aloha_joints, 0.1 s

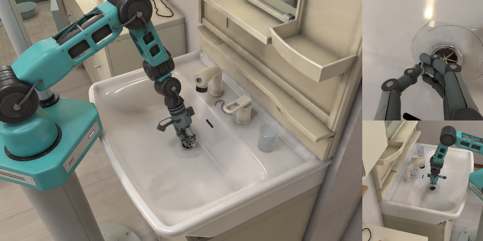R joints -53 66 106 21 1 -92, 391 310 697, 35 -13 -93, -74 57 -36, 0, tips 0 -7 121, 19 3 122, 0 8 123, -19 5 122. Camera 696 -507 1590, -28 69 -67, 94 32 -6
[-0.924, 1.158, 1.852, 0.367, 0.014, -1.614, 0.00, 0.000, -0.007, 0.121, 0.019, 0.003, 0.122, 0.000, 0.008, 0.123, -0.019, 0.005, 0.122]

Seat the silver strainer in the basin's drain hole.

[-1.085, 1.227, 1.855, 0.570, -0.027, -1.592, 0.00, 0.000, 0.004, 0.115, 0.019, 0.003, 0.122, 0.000, -0.004, 0.117, -0.019, -0.001, 0.120]
